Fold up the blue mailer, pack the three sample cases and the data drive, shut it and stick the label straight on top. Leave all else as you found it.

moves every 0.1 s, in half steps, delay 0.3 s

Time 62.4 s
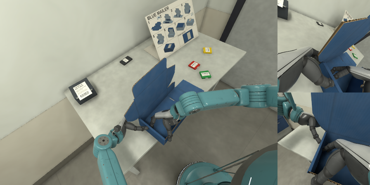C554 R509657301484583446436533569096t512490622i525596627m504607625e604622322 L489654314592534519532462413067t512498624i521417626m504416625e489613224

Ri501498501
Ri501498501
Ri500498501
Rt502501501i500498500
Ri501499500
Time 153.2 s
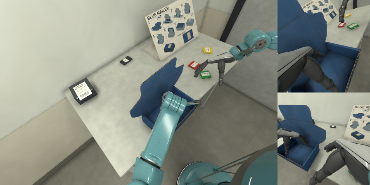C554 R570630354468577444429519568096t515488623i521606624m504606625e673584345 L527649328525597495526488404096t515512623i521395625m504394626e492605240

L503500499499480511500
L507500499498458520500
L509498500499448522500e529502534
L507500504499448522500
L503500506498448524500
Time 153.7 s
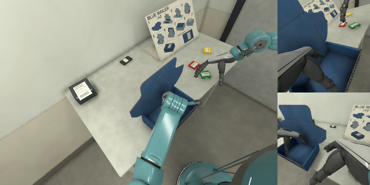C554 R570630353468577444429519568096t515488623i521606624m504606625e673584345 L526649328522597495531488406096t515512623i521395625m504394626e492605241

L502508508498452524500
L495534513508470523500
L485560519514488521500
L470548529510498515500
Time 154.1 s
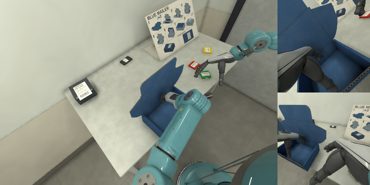C554 R570630353468577444429519568096t515488623i521606624m504606625e673584345 L527649328506600500566496425096t515512623i521395625m504394626e500606248

L461518543e505488516
L455502549
L460496544
L482480520
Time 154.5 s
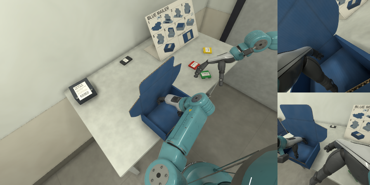C554 R570630353468577444429519568096t515488623i521606624m504606625e673584345 L523658333492599506576510435096t515512623i521395625m504394626e507609252

L502460496
L507430492
L502408496e479462509
L500424500e485464510
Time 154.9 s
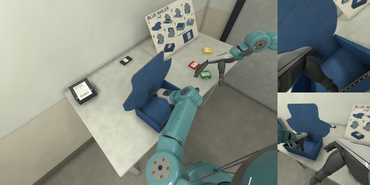C554 R570630353468577444429519568096t515488623i521606624m504606625e673584345 L516657341491599507575511435096t515512623i521395625m504394626e508605255

L500456500e493478508
L502482501
hold
L500500500
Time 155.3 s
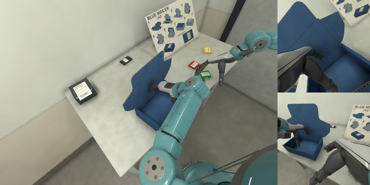C554 R570630353468577444429519568096t515488623i521606624m504606625e673584345 L517641340491599507575511435096t515512623i521395625m504394626e504599256

hold
L500496491
L503482456499500497500
L505466419
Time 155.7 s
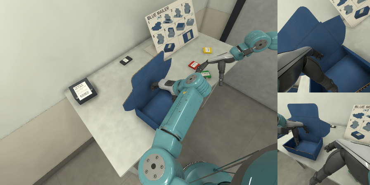C554 R570630353468577444429519568096t515488623i521606624m504606625e673584345 L517638340491599507575511435096t515512623i521395625m504394626e504598257

L495456400496502498500
L485456397495502497500e445494443
L476458398e445490438
L467458401496500498500e447488430
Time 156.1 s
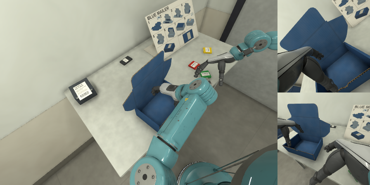C554 R570630353468577444429519568096t515488623i521606624m504606625e673584345 L518633329493599507575510435096t515512623i521395625m504394626e498599252

L460460401495500497500e443474424
L452462404495502497500e436446416
L447464405e439440403
L441468407496500495500e453452393
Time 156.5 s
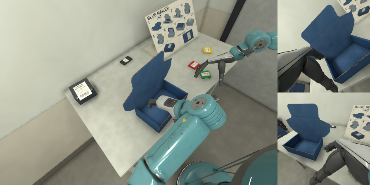C554 R570630353468577444429519568096t515488623i521606624m504606625e673584345 L512624307494600505574508434096t515512623i521395625m504394626e486598238

R500500500 L436474408496500495500e466464382
L429478412
L424484418496502498500
L419490422496502495500
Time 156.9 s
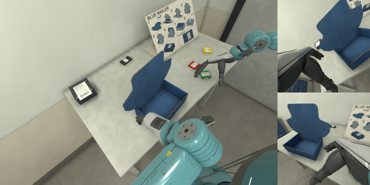C554 R570630353468577444429519568096t515488623i521606624m504606625e673584345 L500617287496600503574505433096t515512623i521395625m504394626e474588218

L413502430
L410512440496500498500
L415524456
L428528470498500499500
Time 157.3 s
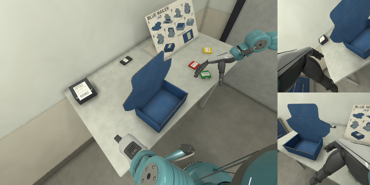C554 R570630353468577444429519568096t515488623i521606624m504606625e673584345 L483614269499600502573502432096t515512623i521395625m504394626e472580189

L457520483
L485506494
hold
L502500501500500500500
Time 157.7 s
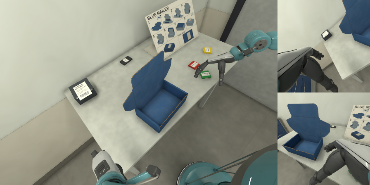C554 R570630353468577444429519568096t515488623i521606624m504606625e673584345 L466619261500600500573500432096t515512623i521395625m504394626e477575172

B501499500
B506494500
L499500502 B515484500
B526473500
B534465499
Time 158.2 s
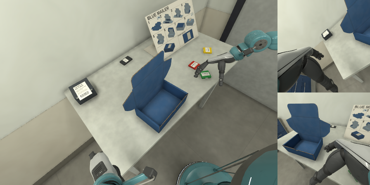C554 R570630354468577444429519568096t515488623i521606624m504606625e673584345 L466619261500600500573500432096t515512623i521395625m504394626e477575171

B537461499
B537462500
B532467500
B524475500
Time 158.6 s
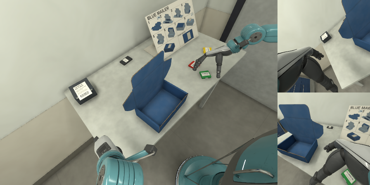C554 R571630368468577445429519568096t515488623i521606624m504606625e675584360 L467619276500600500573500432096t515512623i521395625m504394626e478575186

B514485500
hold
hold
L500500496
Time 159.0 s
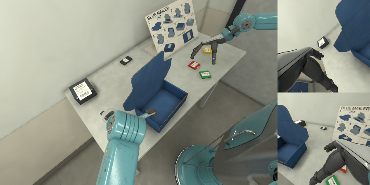C554 R573630390468577444429520568096t515488623i521606624m504606625e677584380 L469619297500600499573500431096t515512623i521395625m504394626e480575206

hold
hold
hold
hold
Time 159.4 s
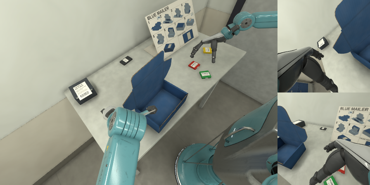C554 R573630390468577445429519568096t515488623i521606624m504606625e677584382 L469619297500600500573500432096t515512623i521395625m504394626e480575208

hold
hold
hold
Re501520494
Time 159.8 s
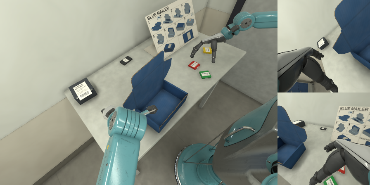C554 R573630390468577444429519568096t515488623i521606624m504606625e677584382 L469619298500600500573500432096t515512623i521395625m504394626e480575208

Re499536490
Re498542487
Re494544485
Re491550484
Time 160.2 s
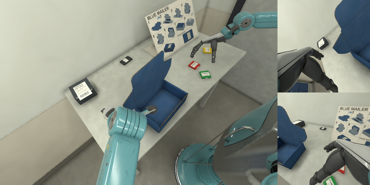C554 R573630391468577445429519568096t515488623i521606624m504606625e677586381 L469619298500600500573500432096t515512623i521395625m504394626e480575208

Re487554482
Re482558479
Re477562476
Re471566473
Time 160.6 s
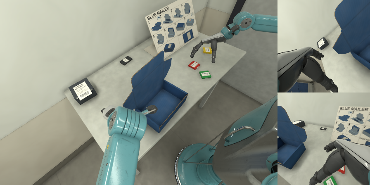C554 R573630391468577444429519568096t515488623i521606624m504606625e676595378 L469619298500600500573500432096t515512623i521395625m504394626e480575208

Re464566469
Re456564467
Re450562466
Re446556466
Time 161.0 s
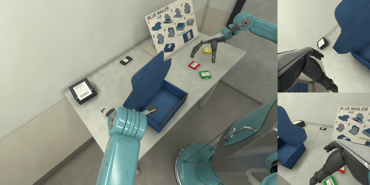C554 R573630391468577444429519568096t515488623i521606624m504606625e671609373 L469619298500600500573500432096t515512623i521395625m504394626e480575208

Re462534477
hold
hold
R502502501503496499500i500499500
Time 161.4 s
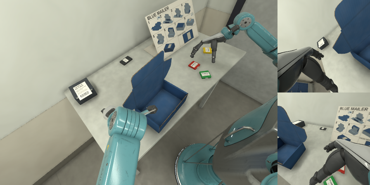C554 R573630391468577444429519568096t515488623i521606624m504606625e661622366 L469619298500600500573500432096t515512623i521395625m504394626e480575208

R511514501514482499500t500506501i500494501m500494500
R522526501529466497500t500510501i500493501m500489500
R529532502535460498500t500508501i500492501
R530532503535458498500t500505500m500495500
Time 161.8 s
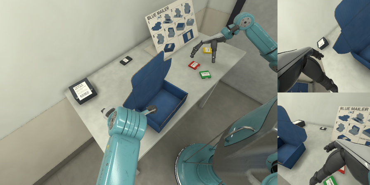C554 R574630391468577445428519567096t515488623i521605624m504606625e659623365 L469619298500600500573500432096t515512623i521395625m504394626e480575208

R530534500535458498500t500503500m500499500
R529534502538458498500t500508501i500495501m500498500
R528538499536458497500t501500500i500499500m500499500
R525540500536456497500t500498500
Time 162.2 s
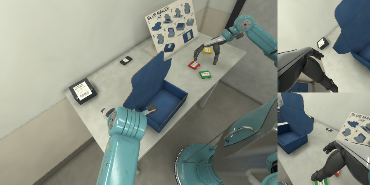C554 R580637391484589458412507548084t515497624i521596626m504596625e664621365 L469619298500600500573500431096t515512623i521395625m504394626e480575208

R522542498535456498500
R517540498535460498500t500498500
R513530498526470498500e510502490
R507518499514482499500
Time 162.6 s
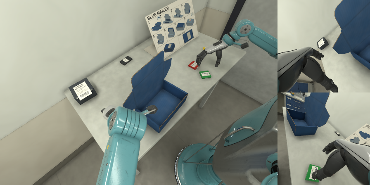C554 R585644392495597477403500523078t515501625i521594626m504595625e670619364 L469619298500600500573500431096t515512623i521395625m504394626e480575208

R503510499507492499500
hold
hold
hold
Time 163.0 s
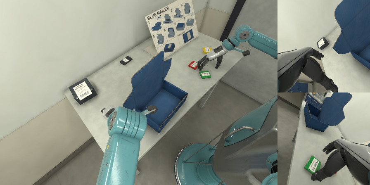C554 R589652393499600499400499495082t515498625i521595626m504595625e673619362 L469619298500600500573500432096t515512623i521395625m504394626e480575208

hold
hold
R498498499
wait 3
R500534500t500504500i500496500m500495500
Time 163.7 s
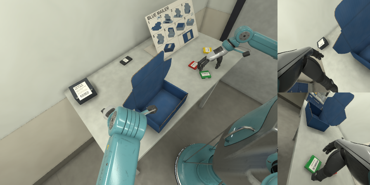C554 R589653393499600500400499494082t515498625i521595626m504595625e673619362 L469619298500600500573500432096t515512623i521395625m504394626e480575208

R500566500
R500568500t500504500i500496500m500495500
R500550500t500504500i500496500m500495500
R500528500t500504500i500496500m500495500
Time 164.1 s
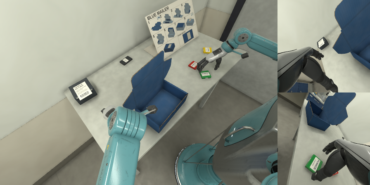C554 R589657393500600500400500494078t515500625i521593626m504593625e673620361 L469619298500600500573500432096t515512623i521395625m504394626e480575208

R500508500t500504500i500496500m500495500
Rt500504500i500496500m500495500
Rt500504500i500496500m500495500
Rt500504500i500496500m500495500
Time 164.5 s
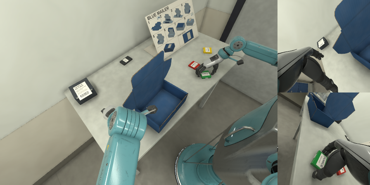C554 R589666393499600500400499494069t515503625i521588626m504587625e672623358 L469619298500600500573500432096t515512623i521395625m504394626e480575208

Rt500505500i500496500m500495500
Ri500495500m500495500
Rt500505500i500495500m500495500
Rt500505500i500495500m500495500
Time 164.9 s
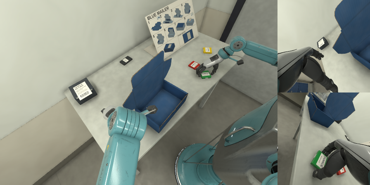C554 R589666393499600500400499494062t515505624i521583626m504582625e672623358 L469619298500600500573500432096t515512623i521395625m504394626e480575208

R500498500t500505500i500495500m500495500
R500472500t500506500i500494500m500495500
R500444500t500502500i500499500m500499500
R500434500t500510500i500495499m500498499
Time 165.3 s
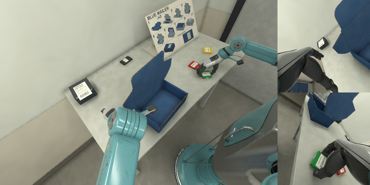C554 R589666393500600500400500494055t515508624i521577626m504577625e672623358 L469619298500600500573500432096t515512623i521395625m504394626e480575208

R502444501t501519499i500490498m500496499
R500468500t501524497i499486497m500493498
R500490500t501522497
Rt501523497i499485497m500491498
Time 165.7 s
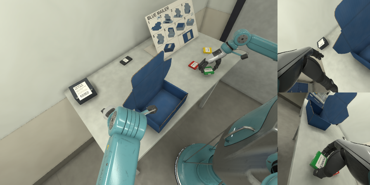C554 R589655393499600500400499494052t515509624i521576626m504576625e673620361 L469619298500600500573500432096t515512623i521395625m504394626e480575208

hold
R495496497i500485497
R467476477500488500500
R436456454500476500500
R419452443500470500500e419512531
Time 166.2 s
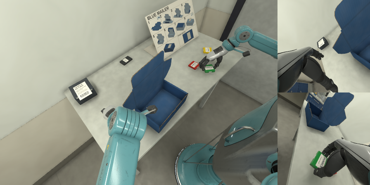C554 R589652393499600500400499494050t515510625i521576625m504576625e673619362 L469619298500600500573500432096t515512623i521395625m504394626e480575208

R414456440500470500500
R412462439500470500500
R411468438499470502500
R410474435497470501500
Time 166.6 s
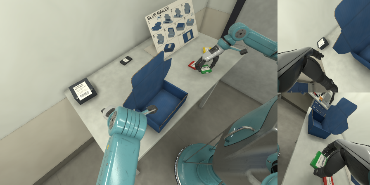C554 R578645385499600500402499480050t515510625i521575625m504576625e663620367 L469619298500600500573500432096t515512623i521395625m504394626e480575208

R410478435498470499500
R410482435500470500500
R408488434499470502500
R408494434499472502500
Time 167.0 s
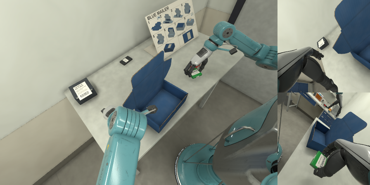C554 R558638371500600500409500458050t515510625i521575625m504576625e641621371 L469619298499600500573500432096t515512623i521395625m504394626e480575208

R410500435501472503500
R418514442501474503500e421476482
R431530451499478502500e439480483
R461552472499486502500
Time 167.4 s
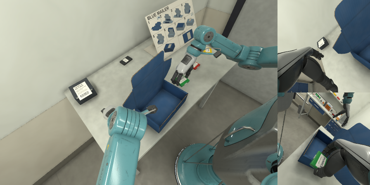C554 R538635357500600499421500439050t515510625i521575625m504576625e619618370 L469619298499600500573500432096t515512623i521395625m504394626e480575208

R487570491
R502584501
R504586502
R502574501
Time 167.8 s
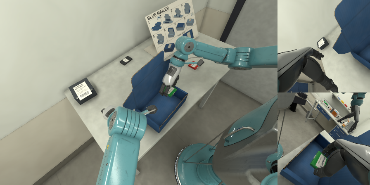C554 R524642347500600499432500427050t515510625i521575625m504576625e605615366 L469619298500600500573500432096t515512623i521395625m504394626e480575208

R500558500
R500538500
R500524500
hold
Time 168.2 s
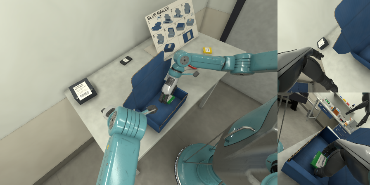C554 R524659347500600499432499427050t515510625i521575625m504576625e608620362 L469619298500600500573500432096t515512623i521395625m504394626e480575208

hold
hold
Rt500512499i500493499m500496499
Rt499500500i500499500m500499500
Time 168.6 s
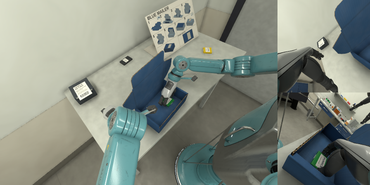C554 R524665347499600499432499427050t515510625i521575625m504576625e608622361 L469619298500600500573500432096t515512623i521395625m504394626e480575208

Rt500499500i500501500m500501500
Rt500499500i500502500m500502500
Rt500499500i500503500m500503500
Rt500498500i500503500m500503500
Rt500493500i500511500m500510500
Rt500489500i500515500m500515500
Ri500514500m500514500
Rt500496500
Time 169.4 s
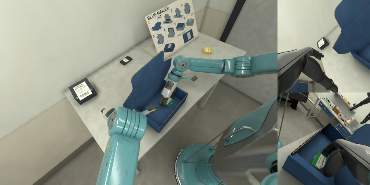C554 R524665347499600499432499427058t515507625i521579626m504580625e608622361 L469619298500600500573500432096t515512623i521395625m504394626e480575208

hold
hold
Rt500501500
hold
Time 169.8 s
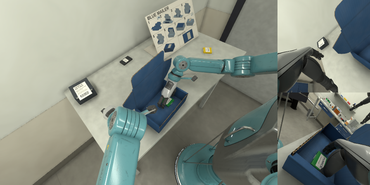C554 R524665347499600499432499427083t515497625i521595626m504595625e608622361 L469619298500600500573500432096t515512623i521395625m504394626e480575208

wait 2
R500478500
R500436500
R500406500
R500400500
R506404510
R519410524
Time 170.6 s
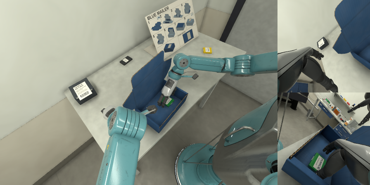C554 R524659347499600499432499427082t515498625i521595626m504595625e608620362 L469619298500600500573500432096t515512623i521395625m504394626e480575208

R535430544501502498500
R552454567
R564478584498502499500
R570496590498502499500
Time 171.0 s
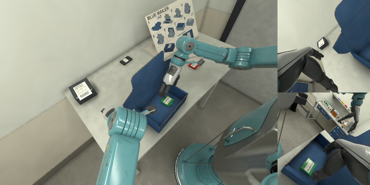C554 R526638349499600499432499427082t515498625i521595626m504595625e607614368 L469619298500600500573500432096t515512623i521395625m504394626e480575208

R571508588500502500500
R567516586500502500500
R567522586
R567528586501502498500
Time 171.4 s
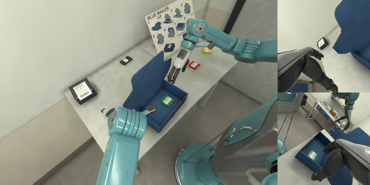C554 R539632366499600499430499428082t515498625i521595626m504595625e617611376 L469619298500600500573500431096t515512623i521395625m504394626e480575208

R565532585501504498500
R565538585
R564540583500502500500
R563542582
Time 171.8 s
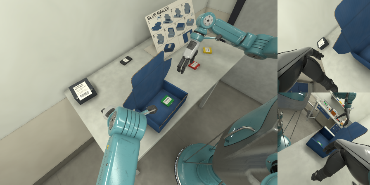C554 R554636385499600499429499429082t515498625i521595626m504595625e631610380 L469619298500600500573500431096t515512623i521395625m504394626e480575208

R563546582501502498500
R561550581501504498500
R547540560
R523520528
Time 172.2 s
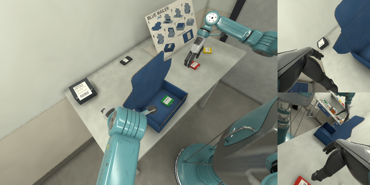C554 R568644403499600499428498430082t515498625i521595626m504595625e639609382 L469619298500600500573500432096t515512623i521395625m504394626e480575208

R505504507503500499500
hold
hold
R498534499t500504500i500496500m500495500
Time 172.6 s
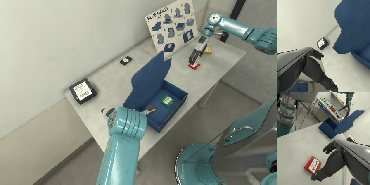C554 R578652415499600499427498432082t515498625i521595626m504595625e640607383 L469619298500600500573500432096t515512623i521395625m504394626e480575208

R497566501500502500500
R498568499m500495500
R498548499t500503500i500496500m500495500
R500526500t500503500m500495500
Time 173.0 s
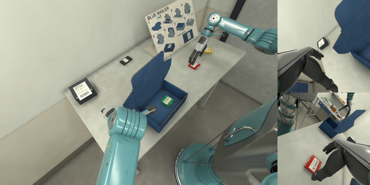C554 R578655415500600500427499432080t515499625i521594626m504594625e639607382 L469619298500600500573500432096t515512623i521395625m504394626e480575208

R500510500t500503500i500496500m500495500
Rt500504500i500496500m500495500
Rm500495500
Rt500504500i500496500m500495500
